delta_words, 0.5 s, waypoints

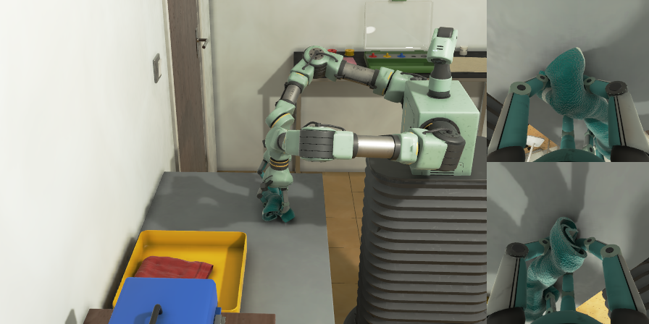R 86 1051 1930, -6 100 0, 100 6 -7, 32, tips 0 -29 147, 18 11 146, -19 11 146. L 80 1051 1767, -6 100 0, -100 -6 4, 37, tips 0 26 147, 22 -14 146, -24 -14 146. Base. Camera 1891, -1 45 89, 100 2 0

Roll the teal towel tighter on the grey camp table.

R left 22 up 21 away 3 tipaway 1 ccw 1 tipleft 14 close 2t500501500i500499500m501499500 L left 25 up 21 away 1 tipaway 1 cw 1 tipleft 14 close 2t500499500i500501500m502500501
